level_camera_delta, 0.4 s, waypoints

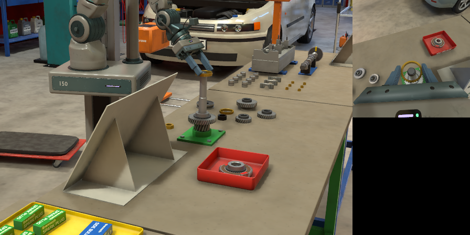R 100 375 1717, 57 71 -42, -60 1 -80, 56. Base. Camera 1420, 0 30 95, 100 -1 0

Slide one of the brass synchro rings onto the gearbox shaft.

R500591501500501501487 B500500500
